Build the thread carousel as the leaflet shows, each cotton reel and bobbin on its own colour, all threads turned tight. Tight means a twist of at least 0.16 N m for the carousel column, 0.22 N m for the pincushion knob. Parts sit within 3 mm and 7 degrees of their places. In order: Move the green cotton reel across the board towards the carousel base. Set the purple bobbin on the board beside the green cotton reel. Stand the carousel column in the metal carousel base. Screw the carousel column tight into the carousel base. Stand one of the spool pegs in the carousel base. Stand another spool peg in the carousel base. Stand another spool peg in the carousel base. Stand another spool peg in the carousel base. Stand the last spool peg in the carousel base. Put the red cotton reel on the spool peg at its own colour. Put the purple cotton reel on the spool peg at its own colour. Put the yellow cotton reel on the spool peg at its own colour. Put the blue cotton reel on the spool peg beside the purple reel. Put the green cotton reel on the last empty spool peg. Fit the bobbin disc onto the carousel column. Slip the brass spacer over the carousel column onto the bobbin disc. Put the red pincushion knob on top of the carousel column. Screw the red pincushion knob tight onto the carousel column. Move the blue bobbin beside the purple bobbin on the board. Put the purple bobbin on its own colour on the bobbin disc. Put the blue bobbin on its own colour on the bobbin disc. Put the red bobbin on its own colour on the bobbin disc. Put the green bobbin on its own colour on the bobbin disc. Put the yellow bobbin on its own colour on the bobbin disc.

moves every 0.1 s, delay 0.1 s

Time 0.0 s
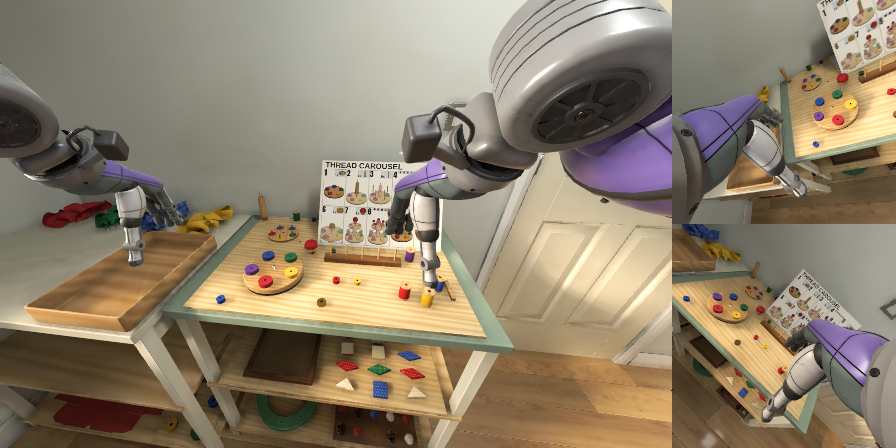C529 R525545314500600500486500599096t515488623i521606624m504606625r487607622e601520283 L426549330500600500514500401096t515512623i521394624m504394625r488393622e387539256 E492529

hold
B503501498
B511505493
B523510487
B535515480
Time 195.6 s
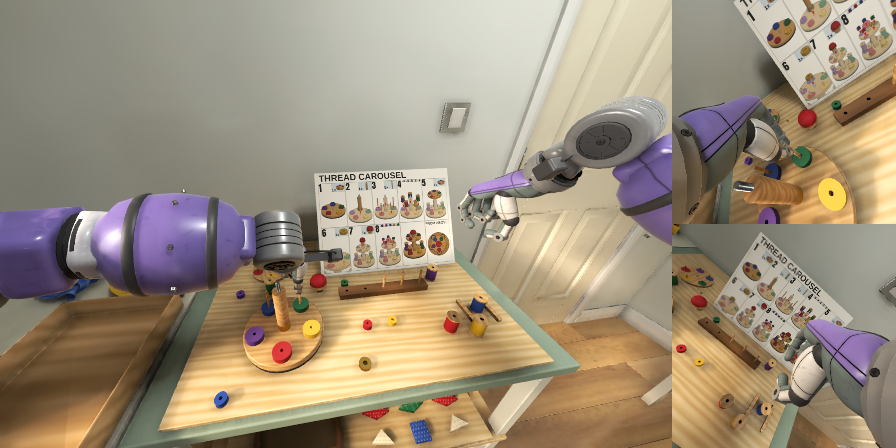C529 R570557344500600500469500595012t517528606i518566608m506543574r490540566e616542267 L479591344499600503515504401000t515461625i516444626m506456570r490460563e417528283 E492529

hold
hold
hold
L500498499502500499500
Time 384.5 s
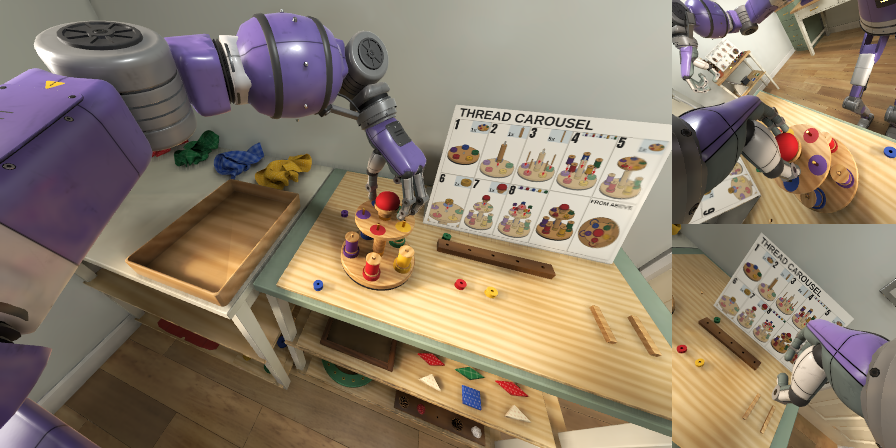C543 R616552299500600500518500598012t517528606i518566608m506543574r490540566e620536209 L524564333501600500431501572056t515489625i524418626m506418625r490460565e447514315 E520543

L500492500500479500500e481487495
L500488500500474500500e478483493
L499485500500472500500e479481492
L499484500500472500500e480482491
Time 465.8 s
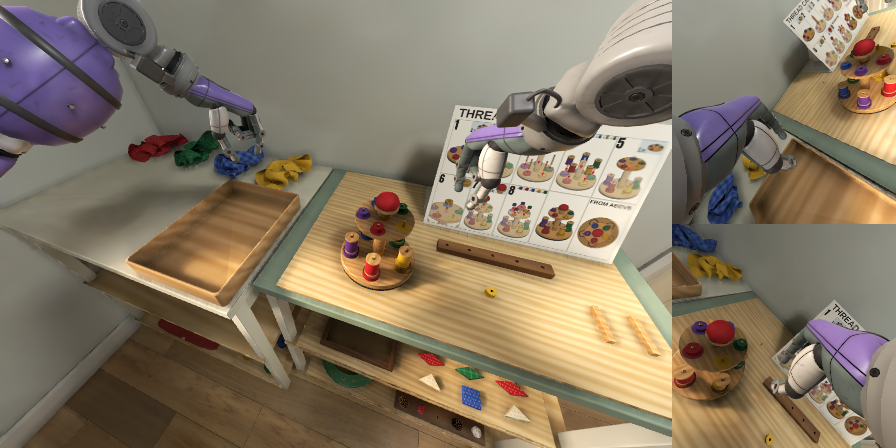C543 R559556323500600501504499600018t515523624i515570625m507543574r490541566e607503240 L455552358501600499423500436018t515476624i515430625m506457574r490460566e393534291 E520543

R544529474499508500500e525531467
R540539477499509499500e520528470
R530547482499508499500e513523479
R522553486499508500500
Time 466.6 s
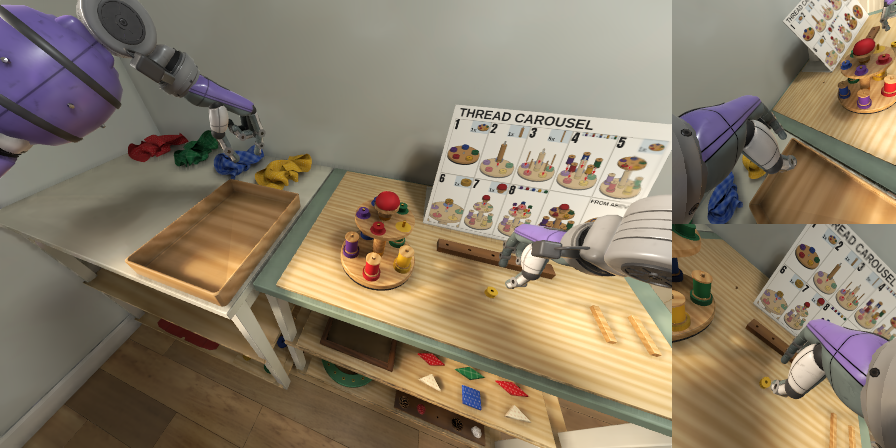C543 R580592310500600500528500596018t515523624i515570625m507543574r490541566e617524228 L454552358501600500423500436018t515476624i515430625m506457574r490460566e393534291 E520543

R500522500500506500500
R500512500500504500500
R500505500e499499503
R500502499
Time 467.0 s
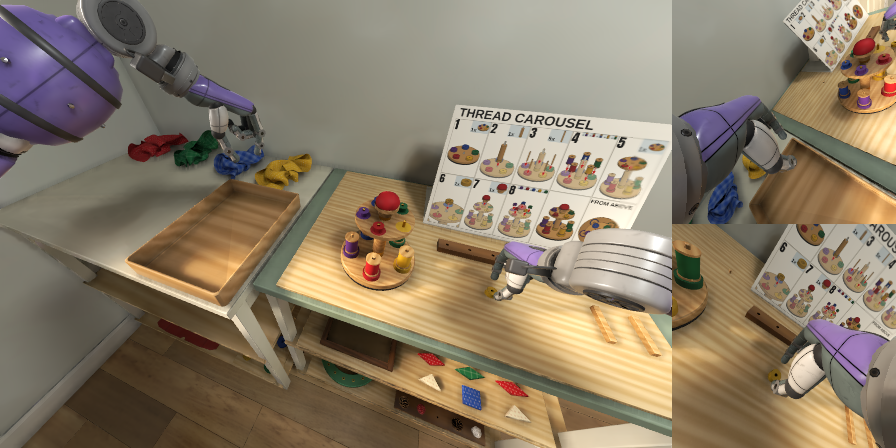C543 R580599310499600500534501594018t515523624i515570625m507543574r490541566e617527230 L455552358501600500423500436018t515476624i515430625m506457574r490460566e393534291 E520543

R500500500
hold
R500500500
R500503500
R501506500500500499500
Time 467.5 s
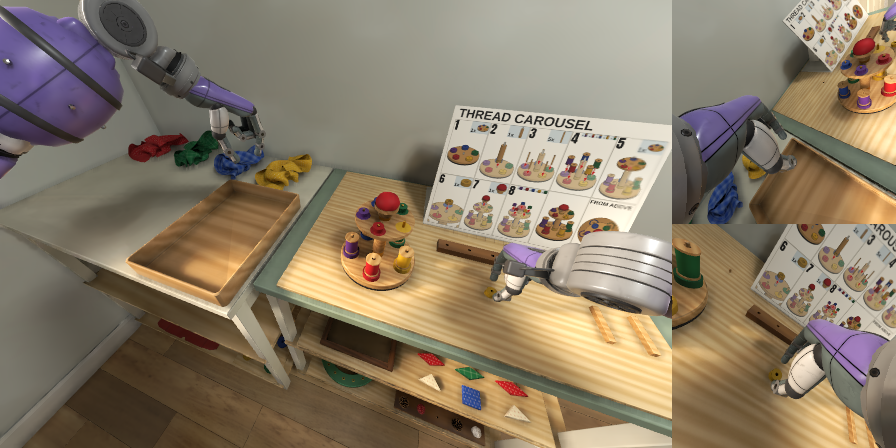C543 R580600310500600500534500594018t515523624i515570625m507543574r490541566e617527230 L455552358501600500423500436018t515476624i515430625m506457574r490460566e393534291 E520543

R501509500
R500509500
R500507500
R500504500
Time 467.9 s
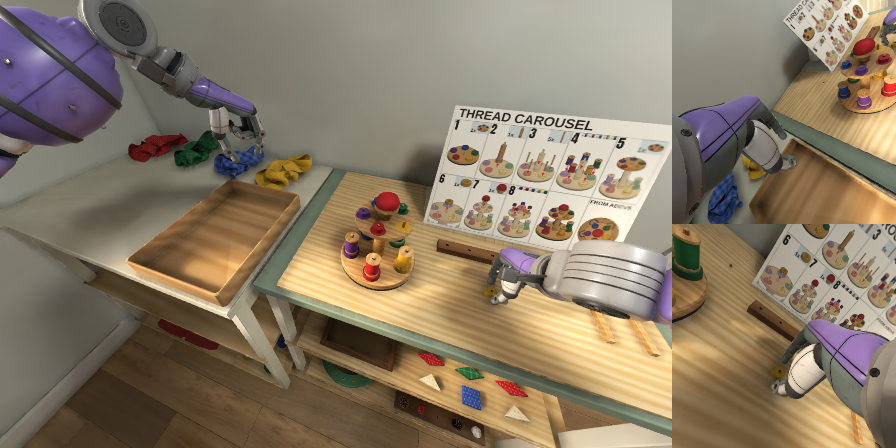C543 R580603310500600500534500594018t515523624i515570625m507543574r490541566e616529231 L455552358501600500423500436018t515476624i515430625m506457574r490460566e393534291 E520543

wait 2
R500500500
hold
Rt500502500i500497500
Rt500504500i500495500
hold
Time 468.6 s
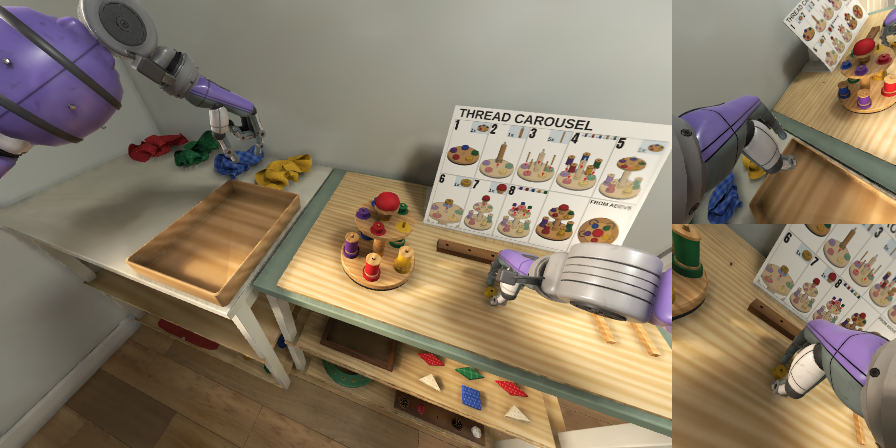C543 R580603310500600500534500594018t515523624i516569625m507543574r490541566e616529231 L455552358501600500423500436018t515476624i515430625m506457574r490460566e393534291 E520543

Rt500504500i500495500
Ri500495500
Rt499503500i500495500
Rt499503500i500494500
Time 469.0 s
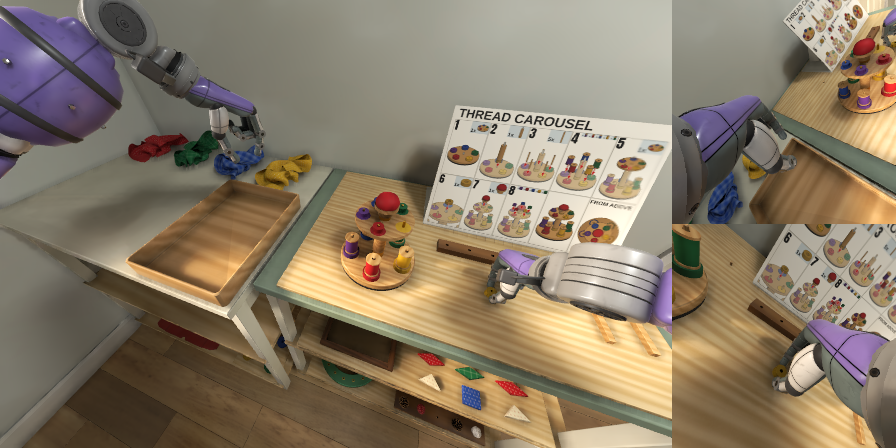C543 R580603310500600500534500594010t516528624i516563626m507543574r490541566e616529231 L455552358501600500423500436018t515476624i515430625m506457574r490460566e393534291 E520543

Rt499500500i500498499
Rt501504499i501495498m500500499r500500499
Rt501507498i501493497m500500497r500500497
Ri501494498
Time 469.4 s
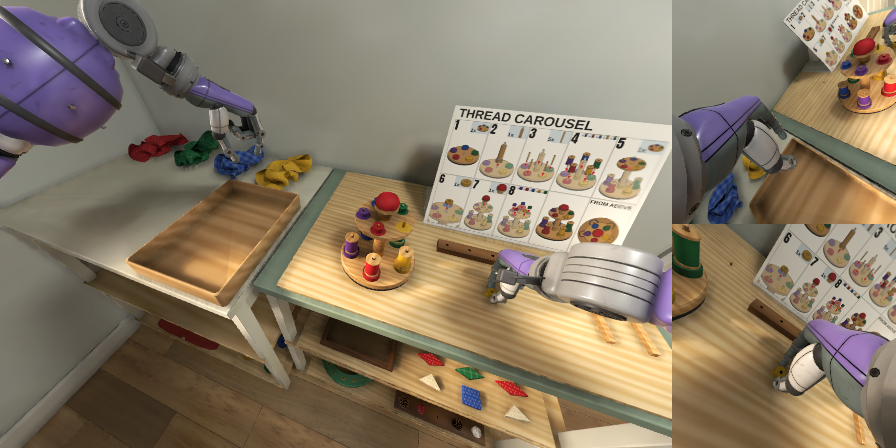C543 R580603310500600500534500594008t515528624i516560625m507543574r490541566e616529231 L455552358501600500423500436018t515476624i515430625m506457574r490460566e393534291 E520543

R500497500t501508498m500500497r500500497
R499493500500501500500m500500497r500500497
R495486502500504500500m500500497
R489480504500506500500t501507499m500500497r500501497
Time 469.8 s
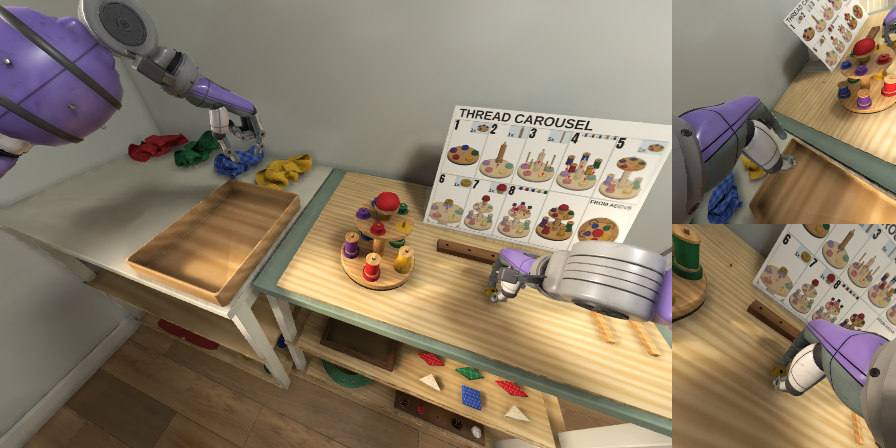C543 R580601310500600500536500593007t515529624i516560625m507543569r490541561e616528232 L455552358501600500423500436018t515476624i515430625m506457574r490460566e393534291 E520543

R479473507500506500500
R469469510500506500500m500500497r500501498e487483528
R462467512500506500500e481479534
R458465514500506500500
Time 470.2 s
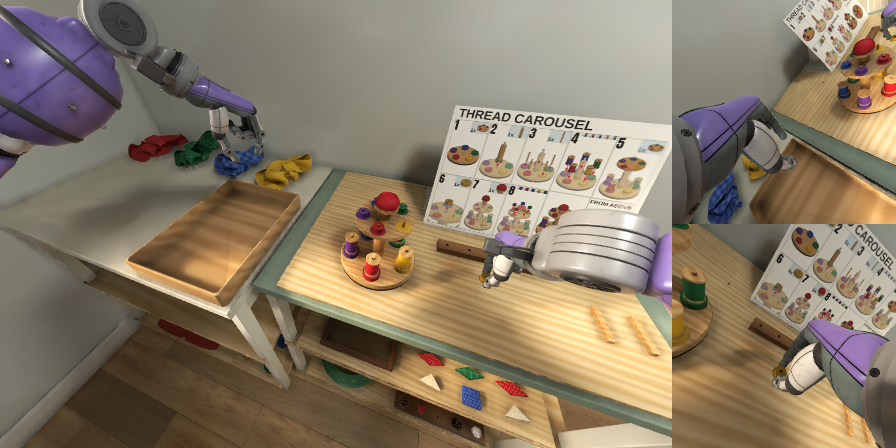C543 R570590314500600500544500590007t515530624i516560625m507544566r490542558e611521242 L454552358501600500423500436018t515476624i515430625m506457574r490460566e393534291 E520543

R458465514499506500500m500501499r500501499
R459465513499506500500
R457464514500507500500
R457465514500507500500
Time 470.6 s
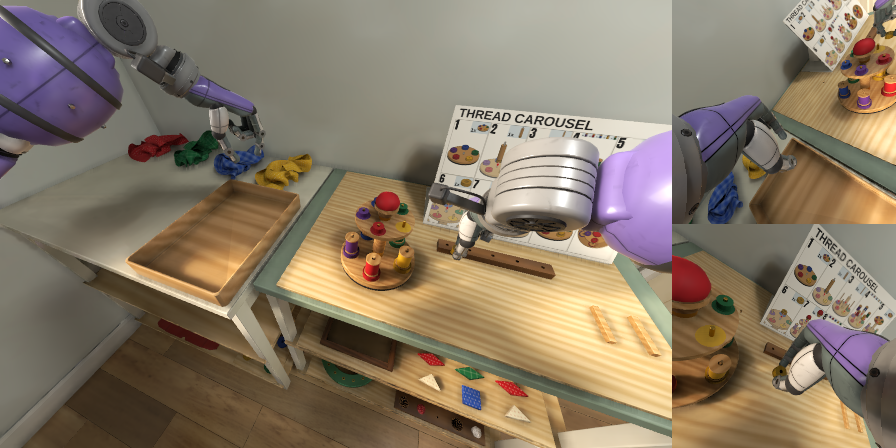C543 R555577319500600500551500586008t515530624i516560625m507544565r490543558e603515253 L455552358501600500423500436018t515476624i515430625m506457574r490460566e393534291 E520543

R458467514500506500500e462479528
R462471512500506500500e463480523
R470483509500506500500
R478496507500506500500
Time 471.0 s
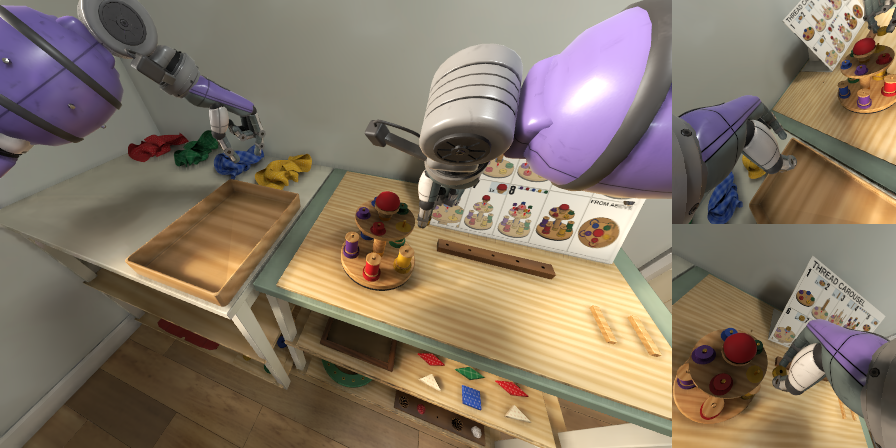C543 R536562325500600500560500580008t515530624i516560625m507544565r490543557e584505267 L455552358501600500423500436018t515476624i515430625m506457574r490460566e394534291 E520543

R489505504500504500500
R497507502500502500500
R501505500501501500500
hold
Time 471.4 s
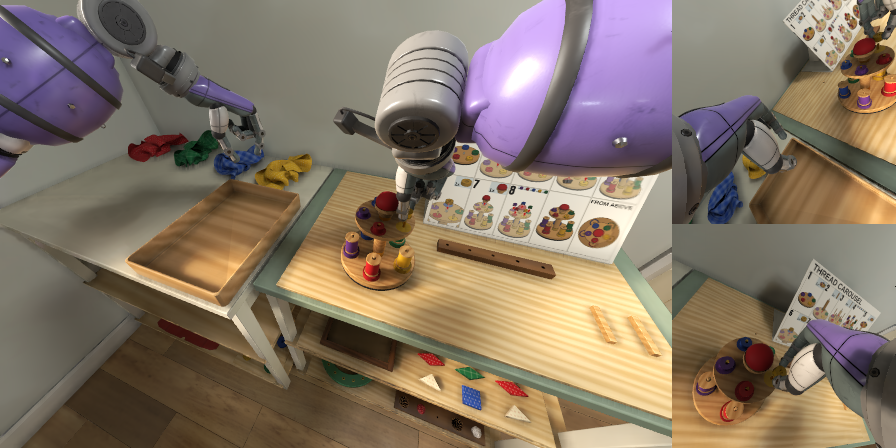C543 R532563326500600499564500577008t515530624i516560625m507544565r490543557e581506269 L455552358501600500423500436018t515476624i515430625m506457574r490460566e393534291 E520543

hold
hold
R500501500498500501500
R501502500497500502500
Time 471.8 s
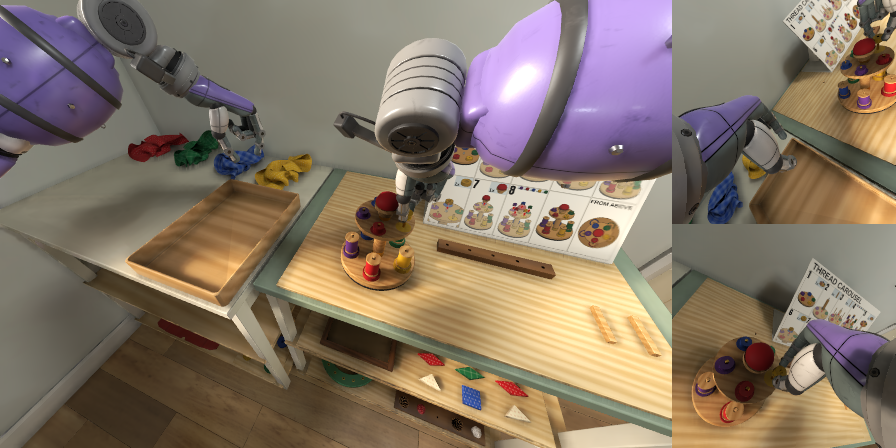C543 R532564326500600500564500577008t515530624i516560625m507544565r490543557e581506269 L455552358501600500423500436018t515476624i515430625m506457574r490460566e394534291 E520543

R501504501
R501505501
hold
hold
